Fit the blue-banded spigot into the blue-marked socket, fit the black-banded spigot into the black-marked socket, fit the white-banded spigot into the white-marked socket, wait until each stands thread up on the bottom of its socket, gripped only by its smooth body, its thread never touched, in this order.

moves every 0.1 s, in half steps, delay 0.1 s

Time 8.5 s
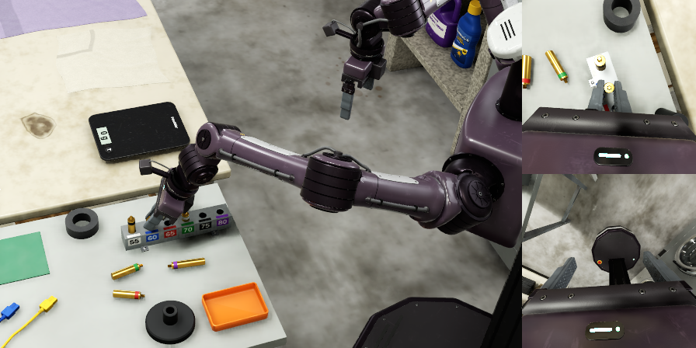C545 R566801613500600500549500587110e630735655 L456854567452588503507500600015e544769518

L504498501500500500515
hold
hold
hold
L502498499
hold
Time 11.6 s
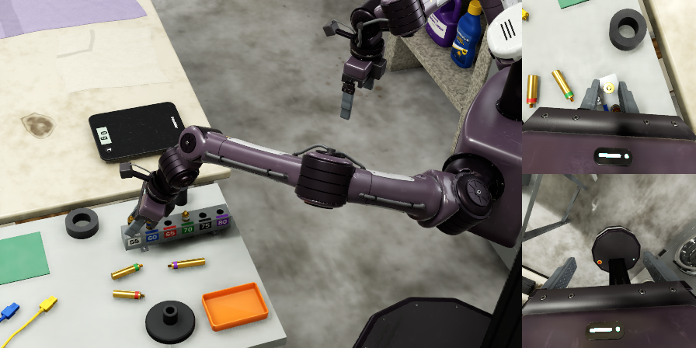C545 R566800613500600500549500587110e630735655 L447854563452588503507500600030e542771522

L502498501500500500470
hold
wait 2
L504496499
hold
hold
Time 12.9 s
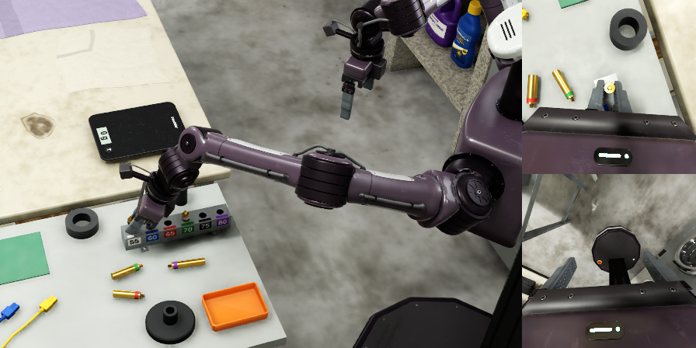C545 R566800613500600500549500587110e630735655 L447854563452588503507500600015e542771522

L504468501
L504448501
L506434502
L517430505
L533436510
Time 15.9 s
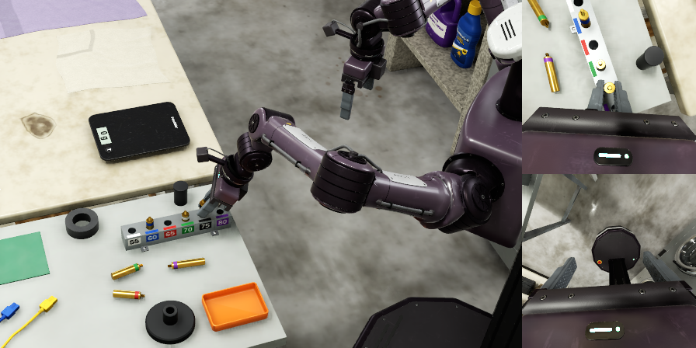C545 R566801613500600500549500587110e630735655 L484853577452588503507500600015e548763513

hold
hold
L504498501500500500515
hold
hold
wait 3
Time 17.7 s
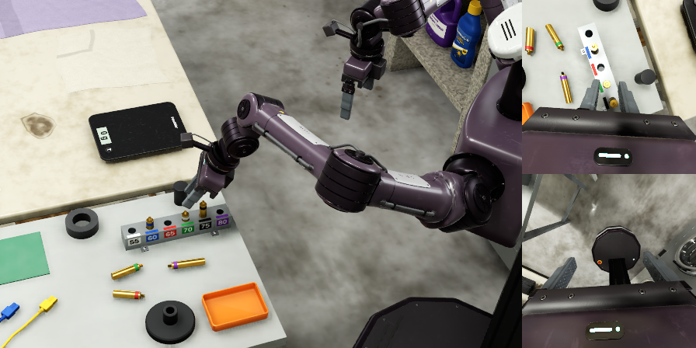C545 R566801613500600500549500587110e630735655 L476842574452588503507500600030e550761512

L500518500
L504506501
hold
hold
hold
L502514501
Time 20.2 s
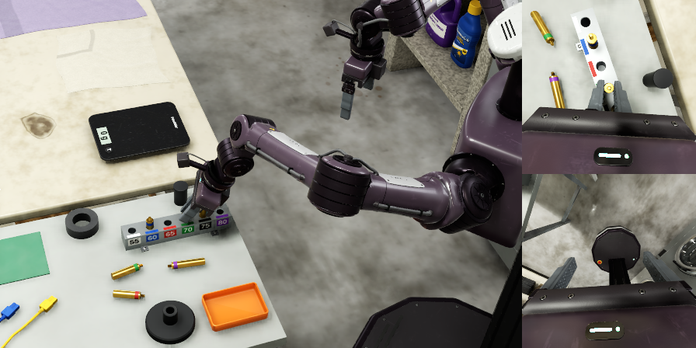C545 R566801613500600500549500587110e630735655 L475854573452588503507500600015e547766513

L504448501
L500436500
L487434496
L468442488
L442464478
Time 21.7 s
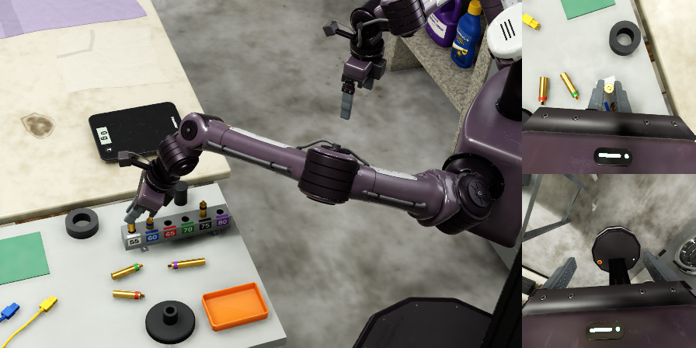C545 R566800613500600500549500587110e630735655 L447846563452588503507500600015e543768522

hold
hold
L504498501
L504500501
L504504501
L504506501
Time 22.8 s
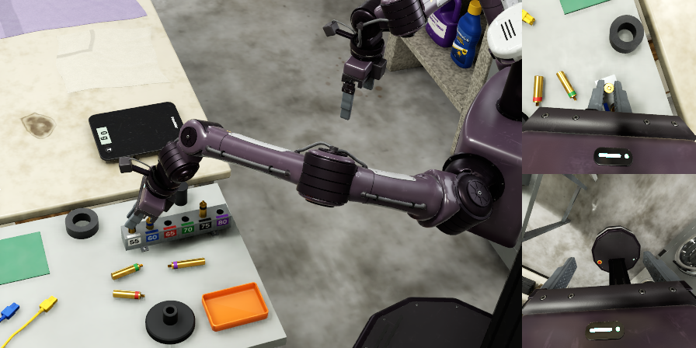C545 R566800613500600500549500587110e630735655 L447850563452588503507500600015e542770522

L504510501
hold
hold
L504498501
hold
L504498501500500500515
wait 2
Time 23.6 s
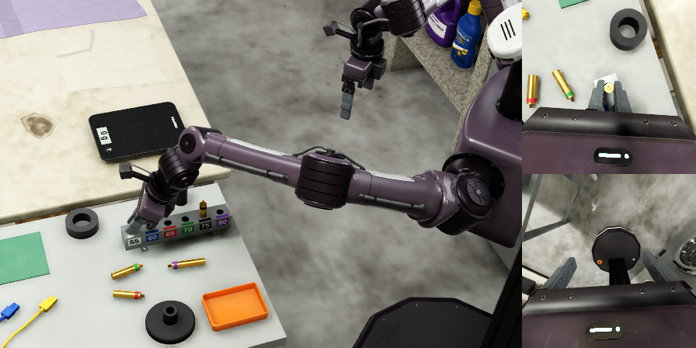C545 R566800613500600500549500587110e630735655 L447854563452588503507500600015e542772522

hold
hold
hold
L502496501
L502486501
L504476501
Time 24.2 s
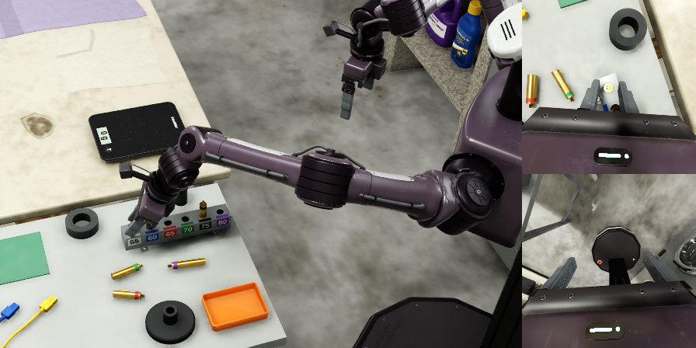C545 R566800613500600500549500587110e630735655 L447854563452588503507500600030e542772522

L504464501
L504454499
L507442498
L515434498
L530434497
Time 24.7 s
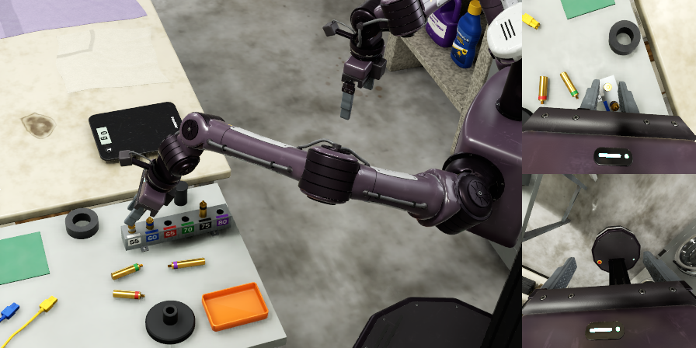C545 R566801613500600500549500587110e630735655 L447844563452588503507500600030e544767522

L542442492
L540452491
L533464494500500500500
L520482498
L508494500
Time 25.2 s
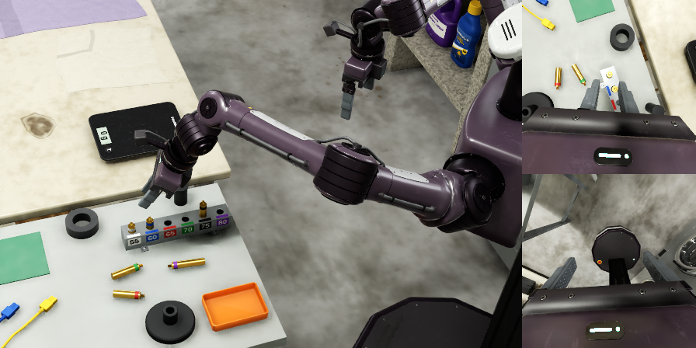C545 R567800613500600500549500587110e630735655 L456829562452587504507500600030e550760515

hold
hold
hold
hold
hold
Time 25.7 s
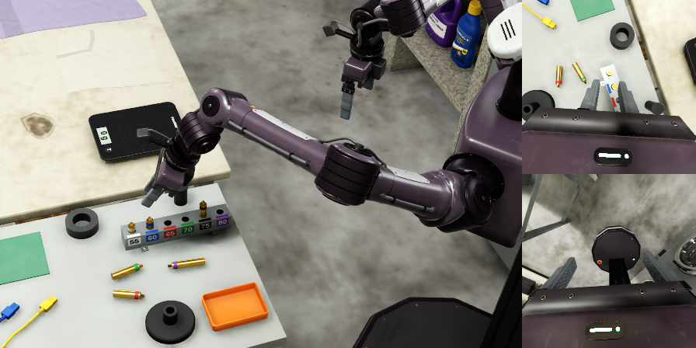C545 R566801613500600500549500587110e630735655 L457829562452588503507500600030e550760514

hold
hold
hold
hold
hold
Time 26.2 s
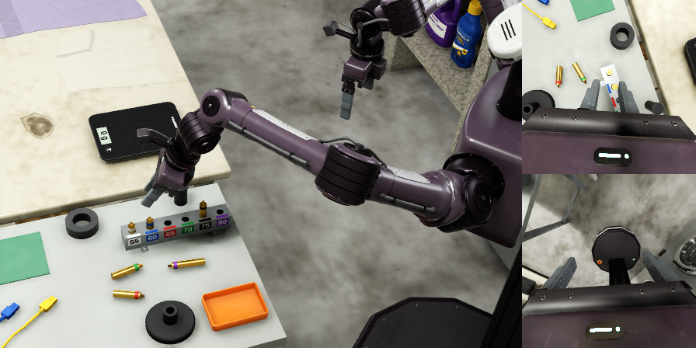C545 R566801613500600500549500587110e630735655 L457829562452588503507500600030e550760514

done
